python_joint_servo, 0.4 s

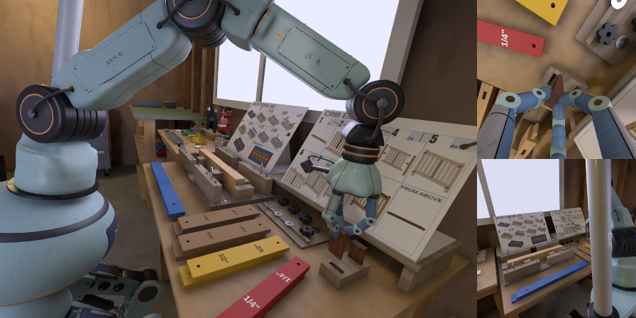R joints 38 40 71 8 61 -42, 467 -371 97, 0 0 -100, 100 1 0, 8, tips 0 -16 146, 5 8 143, -7 8 143. Torso joints 158. Base. Camera 88 -610 340, 45 85 -28, 89 -45 8
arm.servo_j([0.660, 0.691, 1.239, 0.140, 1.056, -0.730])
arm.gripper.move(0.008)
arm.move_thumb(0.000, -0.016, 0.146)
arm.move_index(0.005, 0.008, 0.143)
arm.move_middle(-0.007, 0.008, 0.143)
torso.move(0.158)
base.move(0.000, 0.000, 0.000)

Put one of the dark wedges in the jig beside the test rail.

arm.servo_j([0.555, 0.514, 1.486, 0.138, 0.983, -0.633])
arm.gripper.move(0.000)
arm.move_thumb(0.000, 0.005, 0.135)
arm.move_index(-0.010, -0.006, 0.130)
arm.move_middle(0.008, -0.005, 0.131)
